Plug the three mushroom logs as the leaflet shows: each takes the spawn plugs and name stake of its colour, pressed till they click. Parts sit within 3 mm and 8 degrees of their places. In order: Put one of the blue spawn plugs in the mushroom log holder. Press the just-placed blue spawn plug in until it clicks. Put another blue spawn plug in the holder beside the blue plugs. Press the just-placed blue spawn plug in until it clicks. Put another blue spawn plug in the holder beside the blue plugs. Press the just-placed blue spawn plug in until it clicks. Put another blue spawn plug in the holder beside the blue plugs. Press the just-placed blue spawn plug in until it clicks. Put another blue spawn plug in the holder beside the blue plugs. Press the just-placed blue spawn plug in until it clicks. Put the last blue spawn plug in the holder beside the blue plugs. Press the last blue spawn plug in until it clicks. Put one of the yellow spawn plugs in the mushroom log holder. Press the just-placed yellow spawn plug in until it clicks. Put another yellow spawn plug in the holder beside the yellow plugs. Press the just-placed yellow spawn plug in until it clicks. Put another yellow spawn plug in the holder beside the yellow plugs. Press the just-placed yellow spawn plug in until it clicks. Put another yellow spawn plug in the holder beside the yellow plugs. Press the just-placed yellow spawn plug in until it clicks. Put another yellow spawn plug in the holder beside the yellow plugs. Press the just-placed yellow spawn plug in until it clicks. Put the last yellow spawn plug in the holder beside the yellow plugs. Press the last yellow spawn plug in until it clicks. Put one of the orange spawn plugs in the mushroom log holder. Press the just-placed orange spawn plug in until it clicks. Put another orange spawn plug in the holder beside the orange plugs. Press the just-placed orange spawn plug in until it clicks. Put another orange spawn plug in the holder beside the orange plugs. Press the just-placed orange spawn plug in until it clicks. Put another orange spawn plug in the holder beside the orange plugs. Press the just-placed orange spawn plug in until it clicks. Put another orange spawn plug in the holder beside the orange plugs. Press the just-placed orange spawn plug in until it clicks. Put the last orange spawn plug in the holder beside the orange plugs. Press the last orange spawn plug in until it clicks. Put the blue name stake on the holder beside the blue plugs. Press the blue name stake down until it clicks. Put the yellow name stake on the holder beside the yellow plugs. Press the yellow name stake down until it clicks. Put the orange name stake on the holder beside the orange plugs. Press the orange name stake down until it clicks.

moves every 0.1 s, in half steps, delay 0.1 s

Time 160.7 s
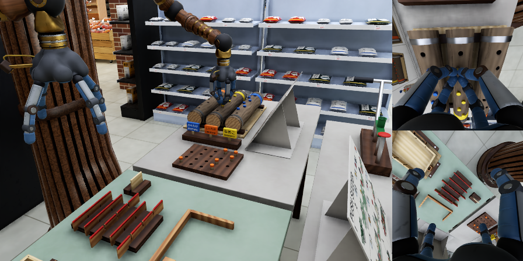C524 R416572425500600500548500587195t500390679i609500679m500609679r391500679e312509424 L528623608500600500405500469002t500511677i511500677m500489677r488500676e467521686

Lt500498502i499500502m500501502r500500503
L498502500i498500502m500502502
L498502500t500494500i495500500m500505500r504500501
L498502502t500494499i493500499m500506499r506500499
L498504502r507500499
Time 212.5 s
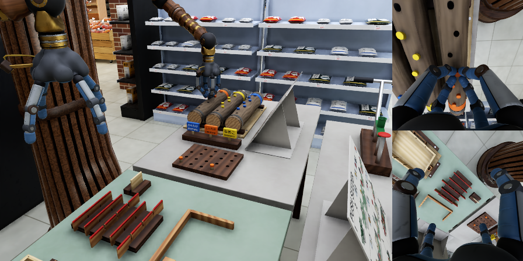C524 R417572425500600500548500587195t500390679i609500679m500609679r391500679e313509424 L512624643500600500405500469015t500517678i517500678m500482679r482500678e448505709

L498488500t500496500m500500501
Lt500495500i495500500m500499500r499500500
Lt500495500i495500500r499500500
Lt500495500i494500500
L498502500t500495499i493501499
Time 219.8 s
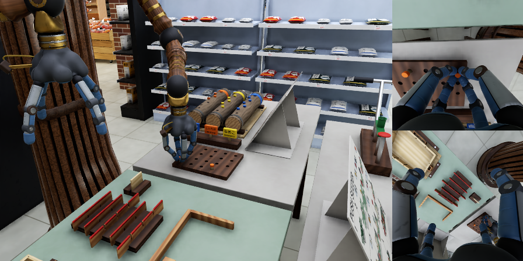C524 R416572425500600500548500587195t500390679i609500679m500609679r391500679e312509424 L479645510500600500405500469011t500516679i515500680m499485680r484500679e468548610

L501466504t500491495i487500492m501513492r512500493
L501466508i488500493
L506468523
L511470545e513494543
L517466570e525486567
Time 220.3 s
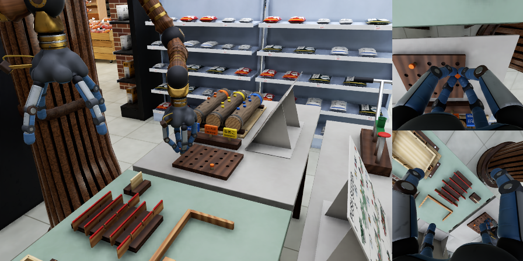C524 R416572425500600500548500588195t500390679i609500679m500609679r391500679e312509424 L480637513500600500405500469010t500515679i514500679m500485679r485500678e469547614

L524460589e521482584
L526458599e514482591
L526458601e510480590
L526460601e508476588
L526462601e508470588
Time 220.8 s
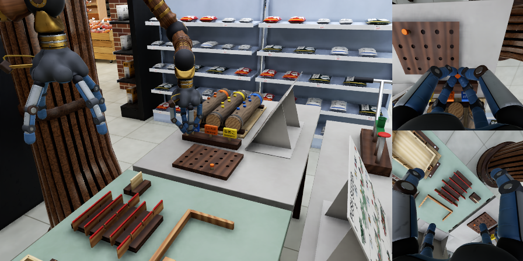C524 R416572425500600500548500587195t500390679i609500679m500609679r391500679e312509424 L487625540501600499405501469010t500515679i514500679m500485679r485500678e473542643

L526466601e506466586
L528468603e502464587
L529470605e497460585
L529472605e495458586
L529476605e491456582
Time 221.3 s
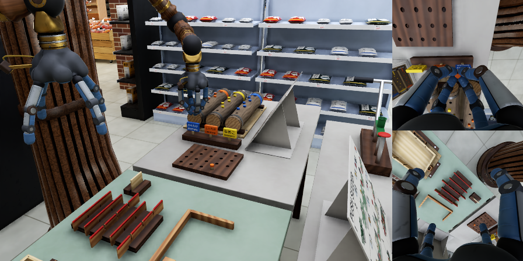C524 R416572425500600500548500587195t500390679i609500679m500609679r391500679e312509424 L494617567501600499405501469010t500515679i514500679m500485679r485500678e471531668

L529480607e485454581
L527486607e480452578
L529488605e477452574
L529492605e474454569
L529496607e476448567
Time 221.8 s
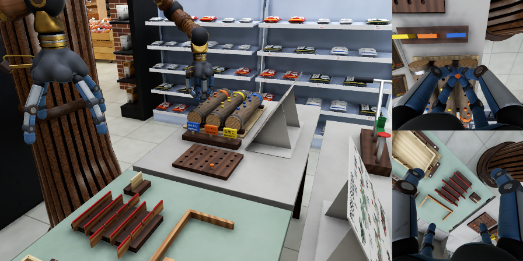C524 R416572425500600500548500587195t500390679i609500679m500609679r391500679e312509424 L502613596500600500405500469010t500515679i514500679m500485679r485500678e464519690

L527500605e485440561
L526504601e482444555
L525510597e475460545
L523516592e473470537
L517526572
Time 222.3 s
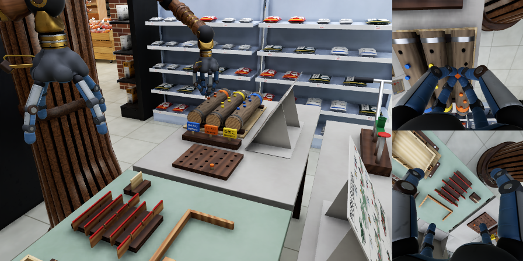C524 R416572425500600500548500587195t500390679i609500679m500609679r391500679e312509424 L509615623500600500405500469010t500515679i514500679m500485679r485500678e457506704

L512532553
L506528527
L502520510
L498510502
hold
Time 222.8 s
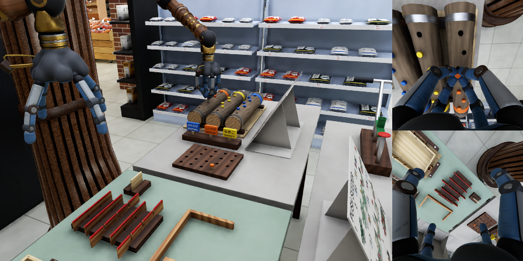C524 R417572425500600500548500587195t500390679i609500679m500609679r391500679e313509424 L511622630500600500405500469010t500515679i514500679m500485679r485500678e455506705

hold
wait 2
L498500500
L498500498i488501493m500512493r511499494
hold
hold
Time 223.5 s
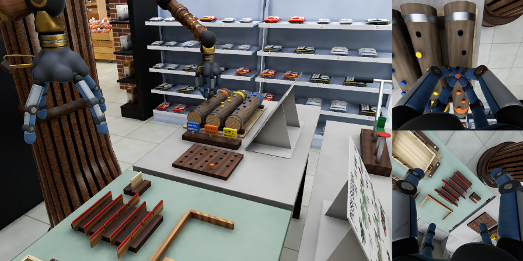C524 R417572425500600500548500587195t500390679i609500679m500609679r391500679e313509424 L511622630500600500405500469010t500515679i514500679m499485679r485500678e455506705

hold
L498508500
L498516500
L498518500
L498516500
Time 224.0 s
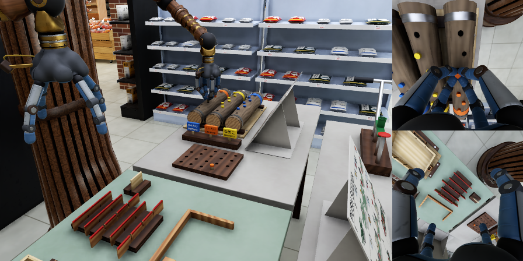C524 R416572425500600500548500587195t500390679i609500679m500609679r391500679e313509424 L511625630500600500405500469010t500515679i514500679m499485679r485500678e455508704

L498514500
L498512500
hold
hold
hold
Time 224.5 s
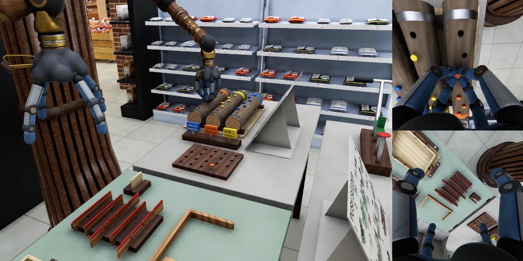C524 R416572425500600500548500587195t500390679i609500679m500609679r391500679e313509424 L511627630500600500405500469010t500515679i514500679m499485679r485500678e455509704

L498498500t500496498i494500497m500506497r505500497
L498496500t500499500i499500500m500501500r501500500
L498492500t500501500i501500500m500499500r499500500
L498488500t500502500i501500500m500499500r499500500
L498482500t500502499i502500499m500498499r498500499
L498478500t500497498i496500498m501504498r503500498
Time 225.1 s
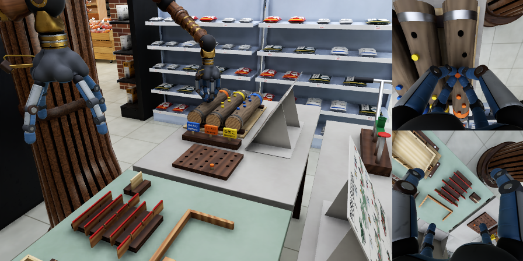C524 R417572425500600500548500588195t500390679i609500679m500609679r391500679e313509424 L511626630500600500405500469013t500517679i516500679m499483679r483500679e455509704

L498482500t500492497i490500495m501510495r509500496
L498488500t500488495i484500492m500516492r515500493e507490503
L498494502t500499502i499500502m500501502r501500502
Lt500499502i500500503m500501503r500500503
L498502502t500498501i498500502m500502502r501500502
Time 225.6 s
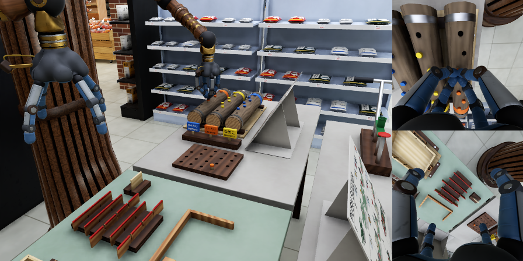C524 R416572425500600500548500587195t500390679i609500679m500609679r391500679e313509424 L511622630500600500405500469005t500513679i512500678m500488678r487500678e455506705

Lt500494500i494500500m500506500r505500500
L498504500t500493499i493500499m500507499r506500499
L498504500r507500499
L498508500t500493496i491500495m500510495r508500496
L498512500t500493496i490500495r508500496
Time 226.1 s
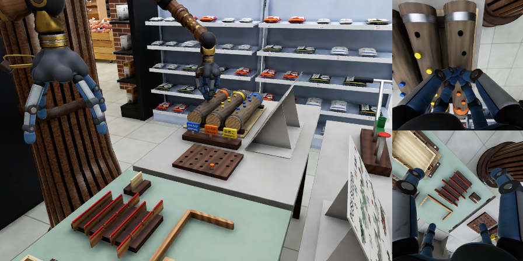C524 R416572425500600500548500587195t500390679i609500679m500609679r391500679e313509424 L511624630500600500405500469003t500511681i511500682m500488682r488500681e455507705

L498514500t500492496i489500494m500512494r510500495
L498518500t500486493i480500489m500520489r518500490
L496522501t500483490i476500485m500524485r523500486
L496524501t500485491i479500487m500521487r520500488
Lt500486492i480501488m501520488r518500489
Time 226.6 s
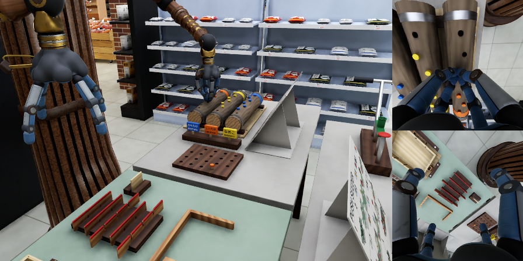C524 R416572425500600500548500587195t500390679i609500679m500609679r391500679e313509424 L511626630500600500405500469000t500509680i510499681m499490681r489500680e455509704

L498516500t500485492i478501487m501522487r520500488
Lt500485491m501523486r521500487
Lm501522487r520500488
L498514500t500486492i479500488m501521488r519500489
L498504500t500485491i478500486m501522486r521500487
L498492500
L497486496t500492494i486501490m500514490r513500491
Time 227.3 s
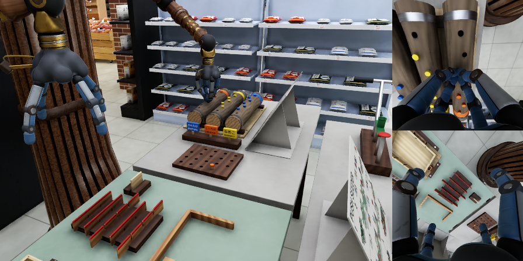C524 R416572425500600500548500587195t500390679i609500679m500609679r391500679e313509424 L511626630500600500405500469000t500509680i510499681m500490681r489500680e455509704

L498482486t500506498i502501496m500498496r498500496
L496482460t500514499i513501498m500487498r488500499
L495484432t500515500i513500499m500487499r487500499e534514470
L496484412t500509500i511500501r489500501
L497484401t500503500
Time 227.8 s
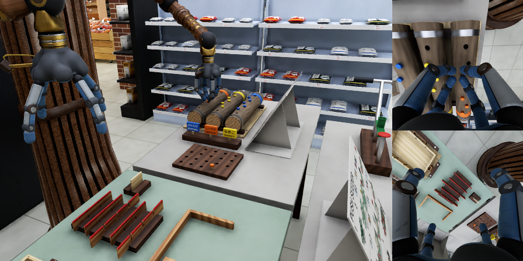C524 R416572425500600500548500587195t500390679i609500679m500609679r391500679e312509424 L511621616500600500405500469026t500524679i522500678m500478678r478500678e461511699

L496488395r498500501
L496488397e547532436
L494488398e548530432
L496488395e543532426
L496492395e540532421
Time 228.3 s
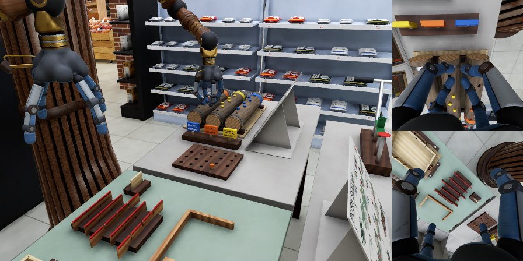C524 R416572425500600500548500588195t500390679i609500679m500609679r391500679e312509424 L511618588500600500405500469028t500524679i524500679m500476679r476500679e473520681

L496494397e538530419
L496500397e535530415
L496506397e533528412
L496512399e528526409
L494518400e522526405
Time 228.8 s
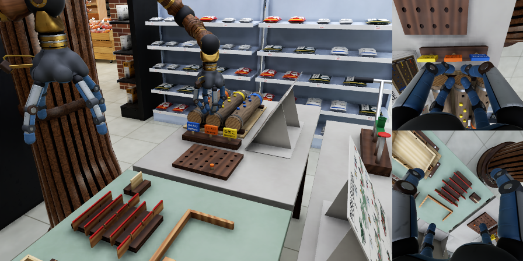C524 R416572425500600500548500588195t500390679i609500679m500609679r391500679e312509424 L510619562500600501405500469028t500524679i524500679m500476679r476500679e481527662

L494520400e519522404
L496522399e517518402
L498520399e515512400
L496520399e513508401
L496520399e510502399
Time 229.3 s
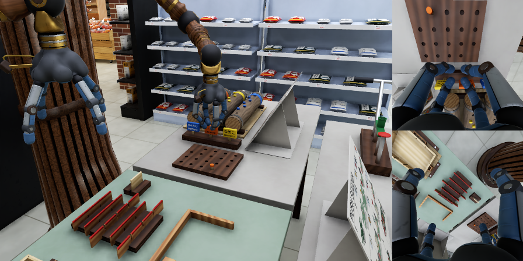C524 R416572425500600500548500587195t500390679i609500679m500609679r391500679e312509424 L510625533499600501405500469028t500524679i524500679m500476679r476500679e487532635

L499520401e506498398
L499520401e504494396
L497522403e500490395
L498524411e494488400
L500524421e490488409
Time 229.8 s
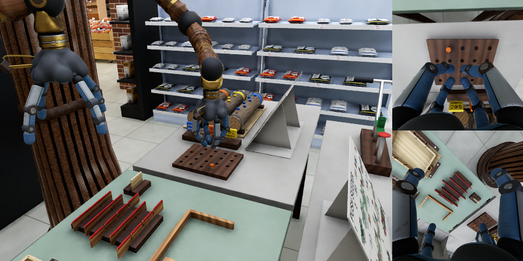C524 R416572425500600500548500588195t500390679i609500679m500609679r391500679e312509424 L509632504499600502405500469028t500524679i524500679m500476679r476500679e489530600

L501524441e486492427
L502524463e488494447
L504522485e491498469
L502516498e494500487
hold
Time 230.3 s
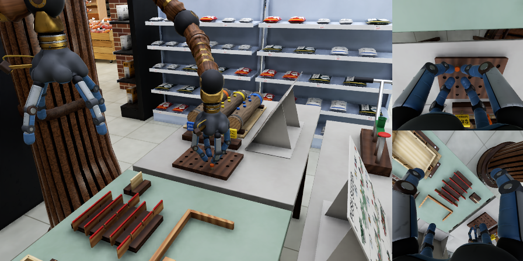C524 R416572425500600500548500588195t500390679i609500679m500609679r391500679e312509424 L509638494500600501405500469028t500524679i524500679m500476679r476500679e486529588

L500500502
hold
hold
hold
hold
L501498506
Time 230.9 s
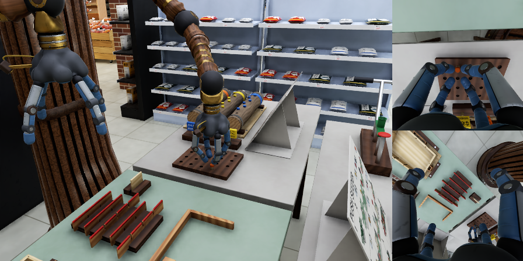C524 R416572425500600500548500587195t500390679i609500679m500609679r391500679e312509424 L509639494500600500405500469028t500524679i524500679m500476679r476500679e486529588

hold
hold
hold
L499510504t500498499i497500499m500502499r503500499
L501522506t500495498i493500497m500507497r507500497
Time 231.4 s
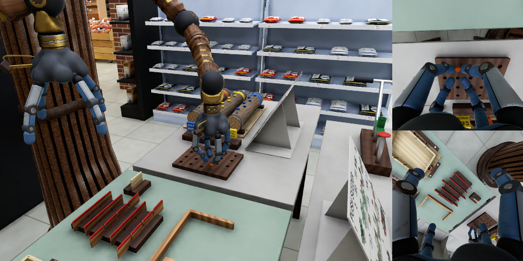C524 R416572425500600500548500588195t500390679i609500679m500609679r391500679e312509424 L510639494500600500405500469028t500524679i524500679m500476679r476500679e486529589

L501528504t500499499i498500499m500502499r502500499
L498526502t500497499i495500498m500505498r505500498
L499520504t500498502i499500502m500501502r501500502
L499512504
Lt500497501i498500502m500501502r502500502
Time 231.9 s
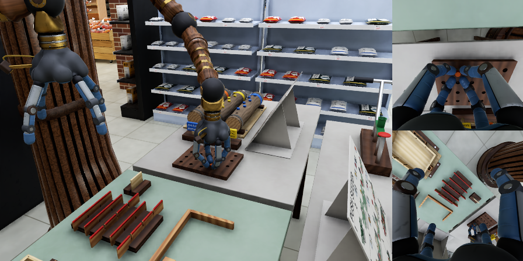C524 R416572425500600500548500587195t500390679i609500679m500609679r391500679e312509424 L510646494500600500405500469019t500520678i518500677m500481677r481500677e484531586

Lt500495500i496500500m500504500r505500500
Lt500494500i495500500m500505500r506500500
Lt500495500i494500500m500505500r506500500
L498496502t500498499i497500499m500502499r503500499
L499484504t500496496i493500495m500506495r507500495
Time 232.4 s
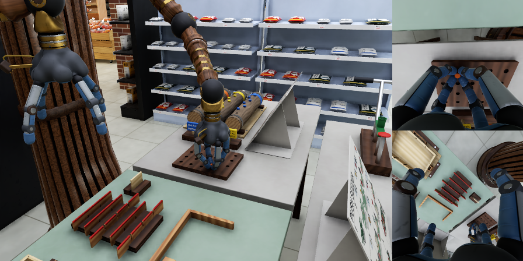C524 R416572425500600500548500587195t500390679i609500679m500609679r391500679e312509424 L510646494500600500405500469012t500515680i516500680m500484680r484500681e483531585

L499470504t500493495i489500492m500511493r512500492
L499458506t500491495i488500492m500512493r513500492
L500454514t500492496r512500493e518490524
L498450539e522494551
L496448565i489500494e520502578
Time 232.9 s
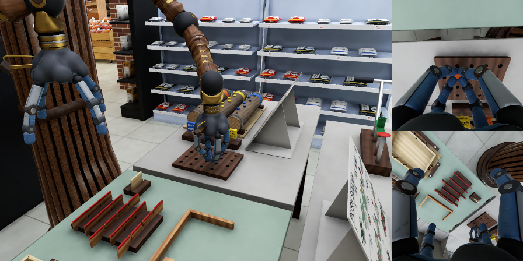C524 R416572425500600500548500588195t500390679i609500679m500609679r391500679e312509424 L510638495501600500405500469010t500514679i515500678m500485678r485500679e486530591

L494452588e513508597
L495456598500500502500e506508602
L494460602e502506601
L494462604e497502598
L494466604e493498596
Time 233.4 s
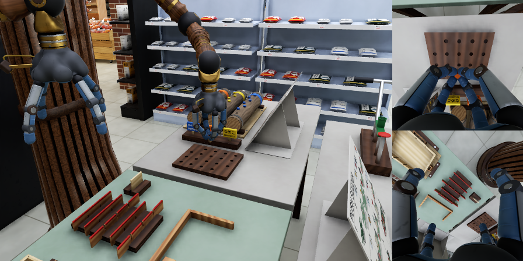C524 R416572425500600500548500588195t500390679i609500679m500609679r391500679e312509424 L508625518501600499405500469010t500515679i515500678m500485678r485500679e489532619

L494470606e491494595
L495474608e488492593
L495476608e484488594
L495480608e482482592
L495482610e480478590
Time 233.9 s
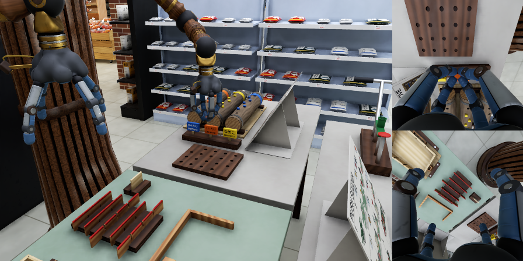C524 R416572425500600500548500587195t500390679i609500679m500609679r391500679e312509424 L506617549501600499405501469010t500515679i515500678m500485678r485500679e483530653

L495486610e476476591
L495490610e472472590
L493492610e469468586
L493494610e467464584
L495494610
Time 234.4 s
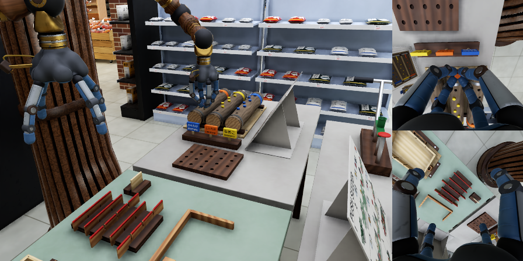C524 R416572425500600500548500587195t500390679i609500679m500609679r391500679e312509424 L505614575501600499405500469010t500515679i515500678m500485678r485500679e475524674

L495496610
L495500610
L493504608
L494510602e459460561
L494518592e463464550
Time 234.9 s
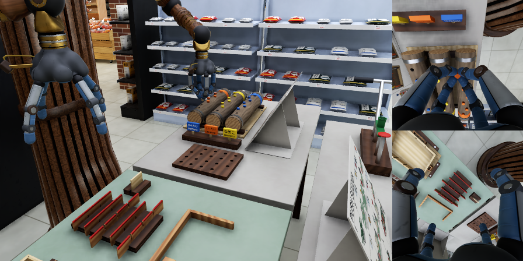C524 R416572425500600500548500587195t500390679i609500679m500609679r391500679e312509424 L503614607500600499405500469010t500515679i515500678m500485678r485500679e459511700

L495528572
L495532547m501510495
L498528525
L499520508
L498510500
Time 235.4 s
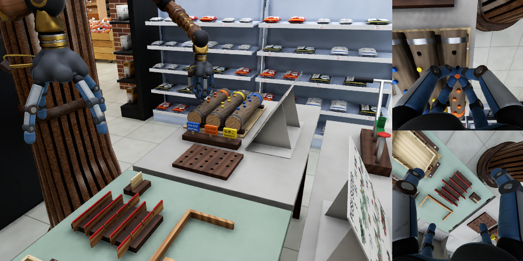C524 R416572425500600500548500587195t500390679i609500679m500609679r391500679e313509424 L502621621500600499405500469010t500514678i515500678m500485678r485500679e454509704

L498502500
hold
hold
L498508500
L498516500
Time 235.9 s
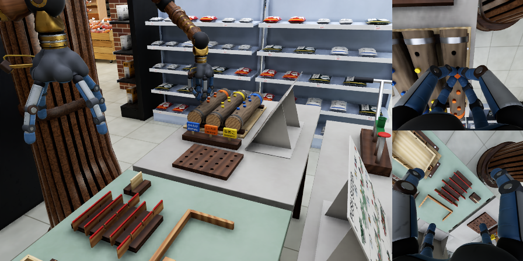C524 R416572425500600500548500588195t500390679i609500679m500609679r391500679e313509424 L502622621500600500405500469010t500514678i515500678m500485678r485500679e454510704

L498518500
L498516502
L498514500
L498512500
hold
